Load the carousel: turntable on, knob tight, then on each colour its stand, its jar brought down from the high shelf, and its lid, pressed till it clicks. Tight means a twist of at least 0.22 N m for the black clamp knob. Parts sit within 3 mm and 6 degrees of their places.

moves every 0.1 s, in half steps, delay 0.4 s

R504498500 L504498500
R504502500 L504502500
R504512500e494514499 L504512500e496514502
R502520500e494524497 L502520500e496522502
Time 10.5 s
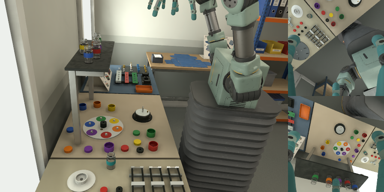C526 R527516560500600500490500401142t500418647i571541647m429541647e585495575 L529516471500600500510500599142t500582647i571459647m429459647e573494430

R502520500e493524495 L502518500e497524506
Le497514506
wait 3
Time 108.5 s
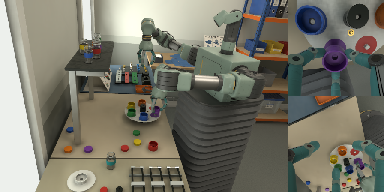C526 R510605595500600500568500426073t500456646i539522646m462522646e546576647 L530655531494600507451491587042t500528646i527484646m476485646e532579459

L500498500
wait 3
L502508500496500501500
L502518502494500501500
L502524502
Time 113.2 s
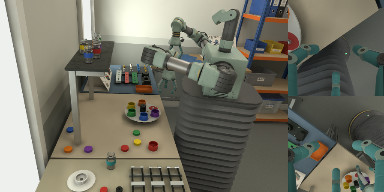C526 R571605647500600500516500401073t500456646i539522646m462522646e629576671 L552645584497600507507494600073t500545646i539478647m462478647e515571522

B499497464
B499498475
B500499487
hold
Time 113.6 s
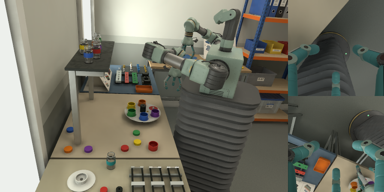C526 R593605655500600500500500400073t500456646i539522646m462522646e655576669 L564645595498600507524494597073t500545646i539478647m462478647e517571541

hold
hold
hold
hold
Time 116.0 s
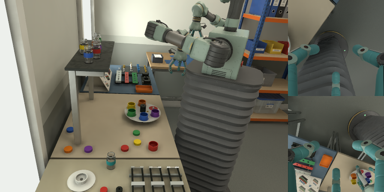C526 R599577656500600500495500400073t500456646i539522646m462522646e661548667 L567616598499600507528493596073t500545646i539478647m462478647e518543546

hold
hold
E502500
E518500
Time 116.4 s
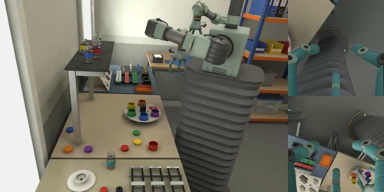C526 R599577656500600500495500400073t500456646i539522646m462522646e662547667 L567616598499600507528494596073t500545646i539478647m462478647e518543546

E546500
E582500
E612500
E631500
R502496496 E634500
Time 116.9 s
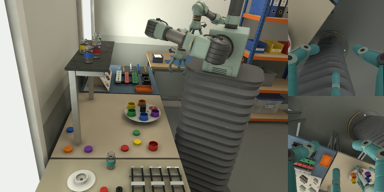C526 R599577656500600500495500400073t500456646i539522646m462522646e662547667 L567616598499600507528494596073t500545646i539478647m462478647e518543546

E621500
E593500
E557500
hold
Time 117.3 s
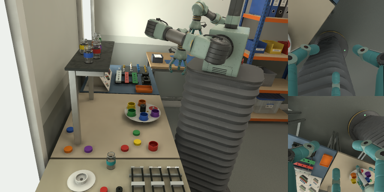C526 R599577656500600500495500400073t500456646i539522646m462522646e662547667 L567616598499600507528494596073t500545646i539478647m462478647e518543546

hold
hold
hold
hold
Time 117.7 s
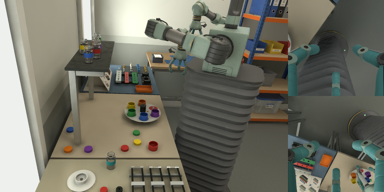C526 R599577656500600500495500400073t500456646i539522646m462522646e662547667 L567616598499600507528494596073t500545646i539478647m462478647e518543546

hold
L491502480500494500500
L478510461500486498500
L461522430500476496500
L446532408498466494500
L441538393498458492500
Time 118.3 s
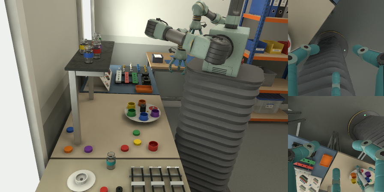C526 R599577656500600500495500400073t500456646i539522646m462522646e662547667 L567616598499600507528494596073t500545646i539478647m462478647e518543546

L441540387496454492500
L445538386496452490500
L449538390494452490500
L453536392494452490500
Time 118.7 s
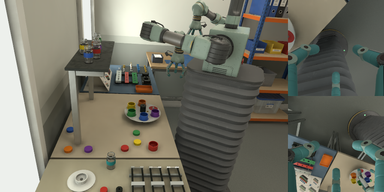C526 R599577656500600500495500400073t500456646i539522646m462522646e662547667 L559621585501600506512494599073t500545646i539478647m462478647e509547535

L453536394492454492500
L455536394494454492500
L455536396494452494500
L455536396494452494500
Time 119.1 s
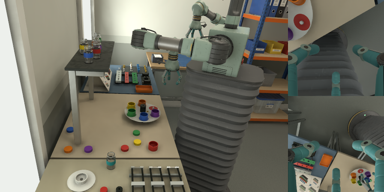C526 R599577656500600500495500400073t500456646i539522646m462522646e662547667 L550628568505600504484496599073t500545646i539478647m462478647e499554517

L457536396492452496500
L457536396492452496500
L459536394492452498500
L459534394494452498500
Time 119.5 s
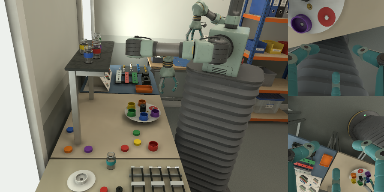C526 R599577656500600500495500400073t500456646i539522646m462522646e662547667 L543634551508600503458501591073t500545646i539478647m462478647e494561497

L461534396494452500500
L465534395494452500500
L467536393494452502500
L469536393494452502500
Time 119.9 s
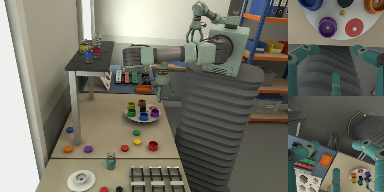C526 R599577656500600500495500400073t500456646i539522646m462522646e662547667 L536640534509600501436505576073t500545646i539478647m462478647e494565476

L473536393494452504500
L477534391496452504500
L481534391496452506500
L483534387496452506500e565494387
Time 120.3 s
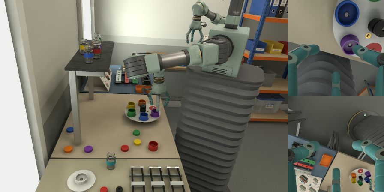C526 R599577656500600500495500400073t500456646i539522646m462522646e662547667 L530646517509600500417507556073t500545646i539478647m462478647e499568455

L487536382496452506500e571488391
L488538374498452506500e581480390
L492538370498454506500
L494536374498460508500
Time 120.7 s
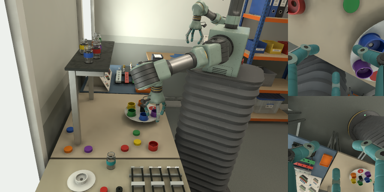C526 R599577656500600500495500400073t500456646i539522646m462522646e662547667 L526653497506600500404506528073t500545646i539478647m462478647e509569435

L497530386500466508500
L500522412500476506500
L501514438500484504500
L502508464
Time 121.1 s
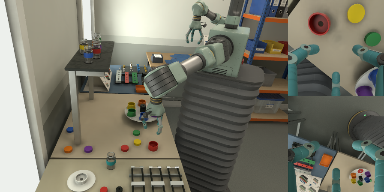C526 R599577656500600500495500400073t500456646i539522646m462522646e662547667 L524659479503600500400503506073t500545646i539478647m462478647e522566418

hold
hold
hold
hold
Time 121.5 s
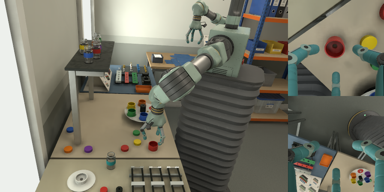C526 R599577656500600500495500400073t500456646i539522646m462522646e662547667 L524662467500600500400500494073t500545646i539478647m462478647e531563410

hold
hold
L502498500
L502498502
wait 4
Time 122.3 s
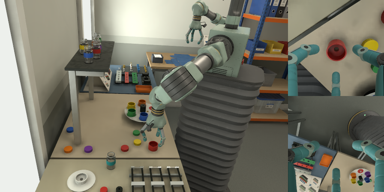C526 R599577656500600500495500400073t500456646i539522646m462522646e662547667 L524662466500600500400500494073t500545646i539478647m462478647e532563410

L502510498t500495500i496503500m504503500
L502522498
L500532498t500495500i495503500
L500534498t500495500i495503500m504502500
L500532500t500495500i495502500m504502500
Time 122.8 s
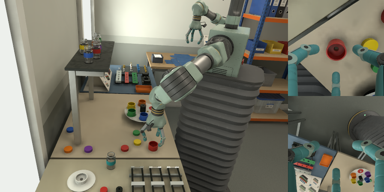C526 R599577656500600500495500400073t500456646i539522646m462522646e662547667 L524662467500600500400500494073t500544646i539478647m462478647e531563410

L502526500t500495500i495503500m504502500
L502518500t500495500i495503500m504502500
L502510498t500495500i495503500m504502500
Lt500495500i495503500m504502500
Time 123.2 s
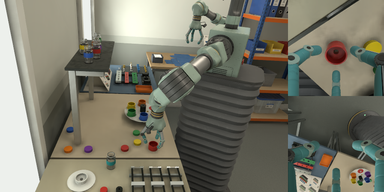C526 R599577656500600500495500400073t500456646i539522646m462522646e662547667 L524667466500600500400500494060t500538647i533481647m466481647e529566412

Lt500495500i495503500m504502500
Lt500501500i495503500m504502500
Lt500497499i494503498m504503499
Lt500488496i484509493m515509494
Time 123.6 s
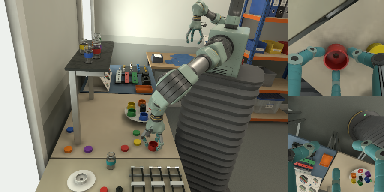C526 R599577656500600500495500400073t500456646i539522646m462522646e662547667 L524671466500600500400500494049t500532647i528484647m471483647e528567413

L500496502t500479492i476514487m524513488
L502482508t500477490i474515485m527515486
L503466522
L502452550500500498500
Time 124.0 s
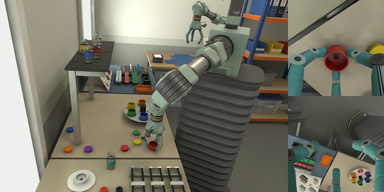C526 R599577656500600500495500400073t500456646i539522646m462522646e662547667 L524671466500600500400500494044t500530647i525486647m473485647e528567413

L504446582500500496500t500479491
L505444608498500494500e429518567
L507446620498500494500e416520590
L508446626
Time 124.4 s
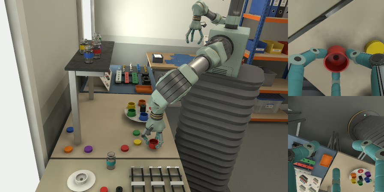C526 R599577656500600500495500400073t500456646i539522646m462522646e662547667 L524667469500600500400500494042t500529646i524486646m474485646e528567413

L510444626498500496500
L512442624
L514444624
L514448626
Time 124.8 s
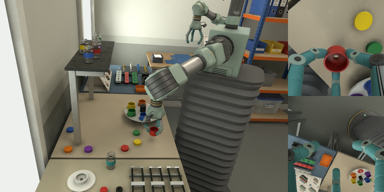C526 R599577656500600500495500400073t500456646i539522646m462522646e662547667 L525658488503600499400503494042t500529646i524486646m474485646e516570425

L514458630e440508643
L514470632502500502500e451508648
L512486634
L510502634502500504500
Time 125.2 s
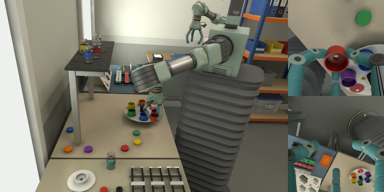C526 R599577656500600500495500400073t500456646i539522646m462522646e662547667 L526650509504600498400504494042t500529646i524486646m474485646e504572445

L508518630502500504500m526517486
L505532614502500506500
L502538596
L499534570504500504500
